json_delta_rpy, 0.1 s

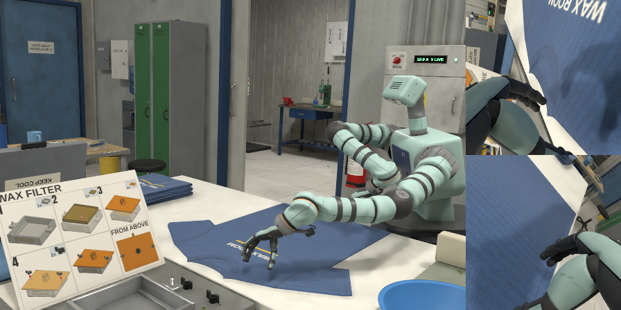R 308 87 853, 0 0 -100, 74 -67 0, 66, tips 13 0 104, 18 79 106, 3 79 105. L 697 525 852, 29 37 -88, -79 61 0, 66, tips 13 0 105, 17 -79 106, 4 -78 105. Base. Camera 775 1710 1386, 0 -98 -19, -100 -1 3

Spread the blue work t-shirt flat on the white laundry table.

{"right": {"position": {"x": -0.4, "y": 1.2, "z": -1.9}}, "left": {"position": {"x": 0.5, "y": -0.2, "z": -2.0}, "grip": 0.82}}
